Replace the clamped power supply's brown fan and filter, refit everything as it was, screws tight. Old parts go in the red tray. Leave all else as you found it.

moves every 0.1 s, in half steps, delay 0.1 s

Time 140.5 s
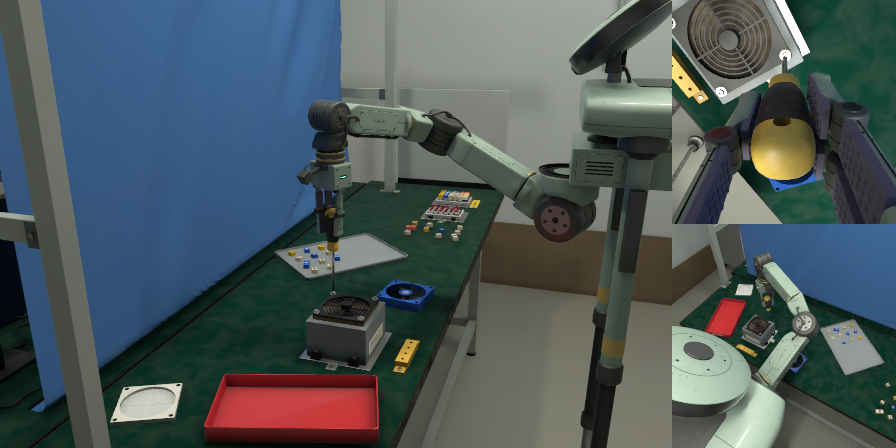C518 R496609582500600500454500589030e563568638

R500498500500620500500e500500500
R498500501500620500500e501496497
R499500503500620500500e500500500
R498498501500622500500
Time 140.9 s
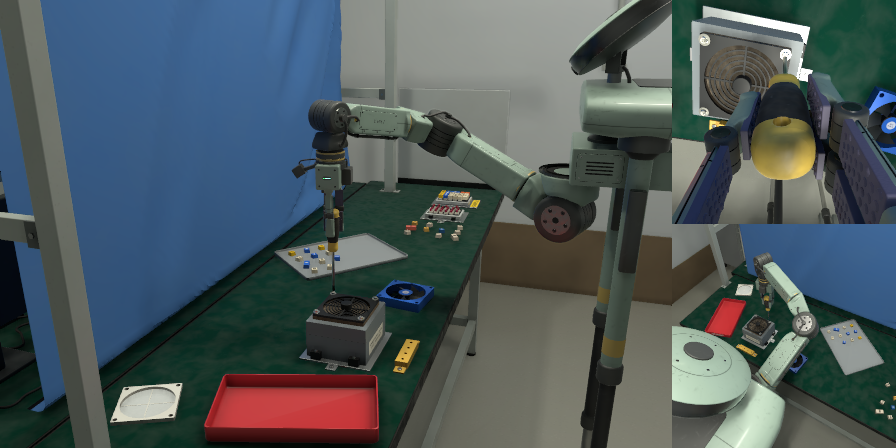C518 R495609582500600500540500592030e563568638

R501500502500618500500e498502501
R501500502500612500500
R501508502500568500500e498502501
R500510500500518500500
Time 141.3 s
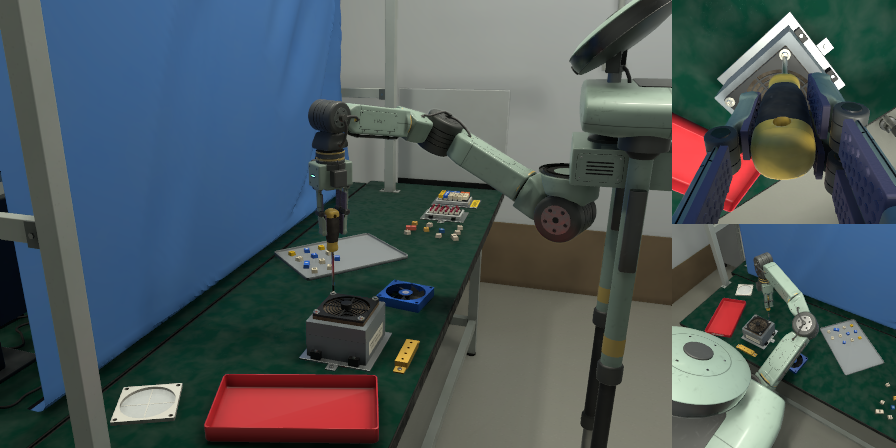C518 R495609582500600500594500534030e563567638

R499508498500456500500
R499504498500408500500
R499504498500382500500
R499504498499378498500
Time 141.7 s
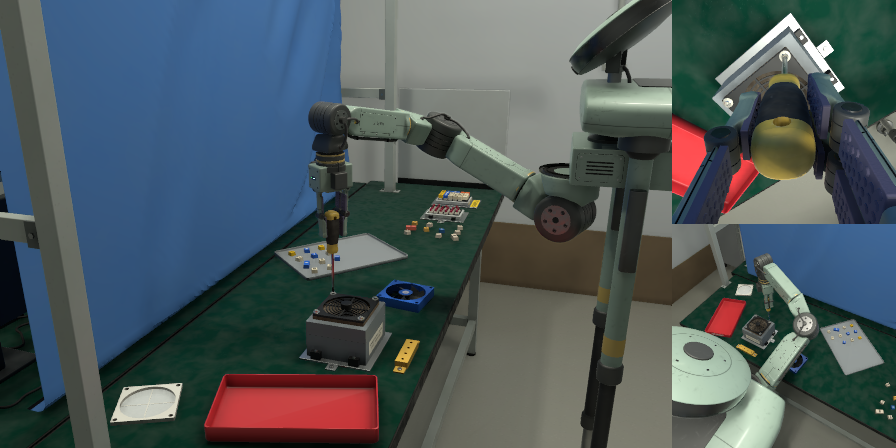C518 R495610582500600500574500567030e562571639

R500504500499378498500e492518503
R502504499500378500500
R502504499500378500500
R502504499499378498500
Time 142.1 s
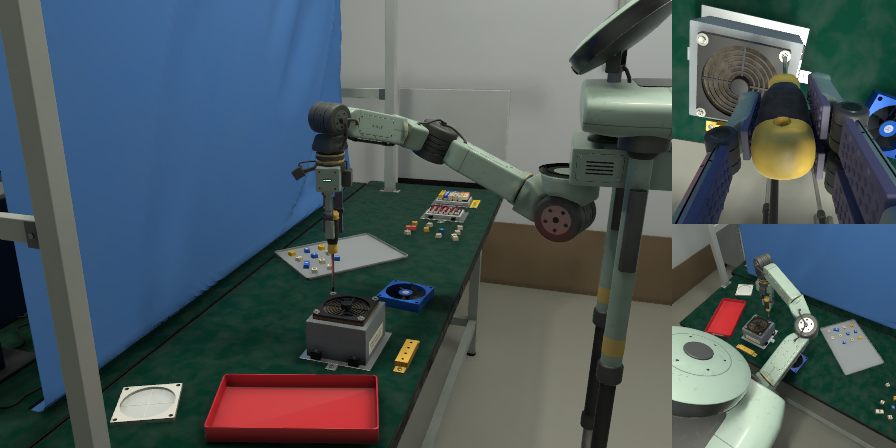C518 R495610582499600500494500600030e560575639

R502504499499380498500
R503504501500380500500e497512503
R503504501499376498500e501502502
R501504502499380498500
